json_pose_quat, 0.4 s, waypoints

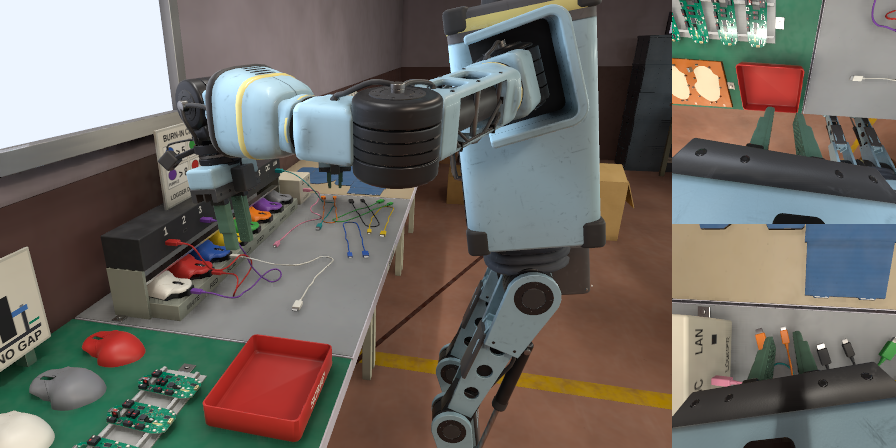R 508 -544 58, 11 -38 -92, -96 -27 0, 26. L 406 443 247, -14 2 -99, -17 -99 0, 28. Base. Camera 83 1078 526, 24 -91 -35, -97 -25 -1
{"right": {"position": [0.508, -0.544, 0.058], "rotation": [0.124, 0.782, -0.590, 0.161], "gripper": 0.026}, "left": {"position": [0.406, 0.443, 0.247], "rotation": [0.005, -0.994, 0.084, 0.073], "gripper": 0.028}, "base": [0.000, 0.000, 0.000]}

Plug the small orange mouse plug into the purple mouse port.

{"right": {"position": [0.508, -0.542, 0.013], "rotation": [0.128, 0.779, -0.593, 0.163]}}
